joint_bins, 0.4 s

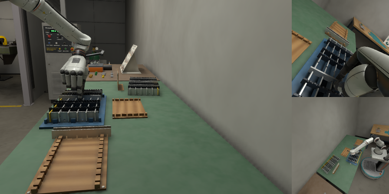R joints -35 36 88 -59 111 113, 529 195 68, -3 -6 -100, -31 -95 7, 0, tips 22 56 176, 24 76 178, 9 64 89, -14 61 79, -31 59 72. Torso joints 524. Base. Camera 482 -863 344, 33 91 -26, 94 -34 2

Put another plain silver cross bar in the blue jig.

127 130 129 128 125 132 1 128 128 128 128 128 128 128 128 128 128 128 128 128 128 128 128 128 128 128
